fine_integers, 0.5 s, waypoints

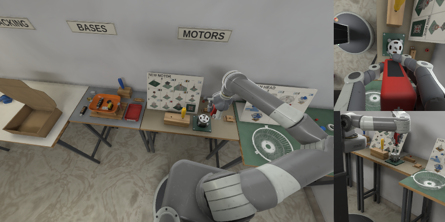R 518 -1 224, 5 2 -100, 99 14 5, 35, tips 0 -23 175, 30 15 175, 0 35 179, -30 17 176. Base. Camera 8 175 912, 54 14 -83, 26 -97 0
51817,-55,22397,20468,23476,771,3532,0,-2314,17456,3034,1497,17521,0,3548,17892,-3034,1710,17640,0,0,0

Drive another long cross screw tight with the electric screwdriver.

51233,-107,21189,20670,23294,767,2023,0,-370,16717,3034,1697,17620,0,74,16616,-3034,1593,17585,1,0,0
